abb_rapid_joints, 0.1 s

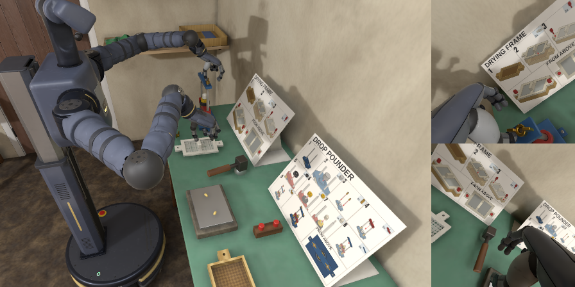R joints 90 60 -82 132 60 -84 72, 472 -200 232, 0 0 -100, 100 0 0, 41, tips 15 19 125, 24 74 125, 6 75 126, -10 41 66, -21 39 59. L joints 91 48 -77 97 65 -78 48, 620 220 270, 0 0 -100, -100 3 0, 46, tips 16 -14 125, 24 -76 125, 6 -75 125, -10 -40 66, -21 -39 60. Torso joints 688. Base. Camera 279 -995 837, 23 76 -61, 96 -27 2
T_ROB_R: MoveAbsJ [90.4,60.1,-82.1,131.6,60.4,-83.9,71.9], vmax, fine, tool0;
T_ROB_R: g_MoveTo 40.9;
T_ROB_R: Set_thumb [15.2,18.7,124.5];
T_ROB_R: Set_index [24.2,74.3,125.4];
T_ROB_R: Set_middle [6.0,74.8,125.6];
T_ROB_R: Set_ring [-10.0,40.8,65.5];
T_ROB_R: Set_little [-21.0,39.2,59.4];
T_ROB_L: MoveAbsJ [90.7,47.7,-77.5,97.1,65.0,-77.8,48.2], vmax, fine, tool0;
T_ROB_L: g_MoveTo 46.0;
T_ROB_L: Set_thumb [15.6,-14.5,124.7];
T_ROB_L: Set_index [23.5,-75.5,125.3];
T_ROB_L: Set_middle [6.2,-75.5,125.2];
T_ROB_L: Set_ring [-9.8,-40.3,66.1];
T_ROB_L: Set_little [-21.2,-39.1,59.6];
Set_torso [687.8];
Set_base [0.0,0.0,0.0];

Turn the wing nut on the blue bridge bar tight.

T_ROB_R: MoveAbsJ [90.4,60.2,-82.1,131.5,60.4,-83.8,71.8], vmax, fine, tool0;
T_ROB_R: g_MoveTo 40.4;
T_ROB_R: Set_thumb [15.3,18.7,124.5];
T_ROB_R: Set_middle [6.0,75.6,125.6];
T_ROB_R: Set_little [-20.7,39.2,59.4];
T_ROB_L: MoveAbsJ [90.7,45.2,-77.8,94.3,64.1,-77.7,47.6], vmax, fine, tool0;
T_ROB_L: g_MoveTo 30.1;
T_ROB_L: Set_thumb [14.1,-20.1,123.8];
T_ROB_L: Set_index [23.5,-75.6,125.3];
T_ROB_L: Set_middle [6.2,-75.6,125.2];
T_ROB_L: Set_ring [-9.8,-40.4,66.2];
T_ROB_L: Set_little [-21.0,-39.5,59.3];
